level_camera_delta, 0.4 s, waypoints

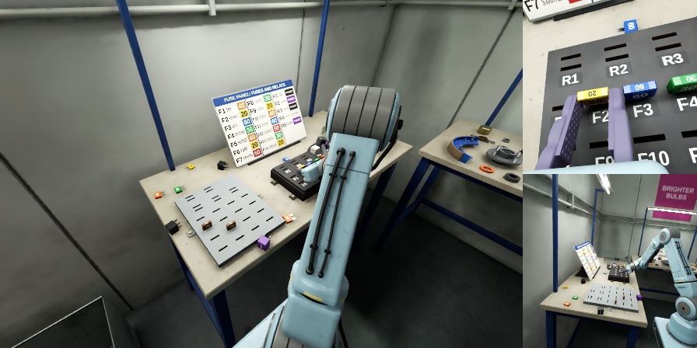R 166 498 669, -54 50 68, 78 0 62, 28. Base. Head -38 38. Camera 562, 0 62 78, 100 0 0

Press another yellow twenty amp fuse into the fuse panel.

R499510500498500498472 B500500500
